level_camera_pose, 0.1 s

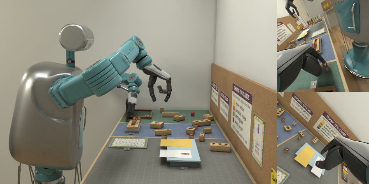R 84 211 1164, 0 100 0, 99 0 -11, 17, tips 15 24 124, 16 69 126, 6 44 74. L -61 397 1640, -25 97 -6, -23 1 97, 7, tips 15 -31 125, 15 -61 126, 7 -44 70. Base. Camera 1276, 0 16 99, 100 0 0
R521553541500600500599500489017t500500500i500500500m500500500 L485599660475597494477501597007t500500500i500500500m500500500 B500500500

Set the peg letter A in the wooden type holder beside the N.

R521553541500600500599500489018 L485598660475597494477501597000t501491498i501510497m500500497
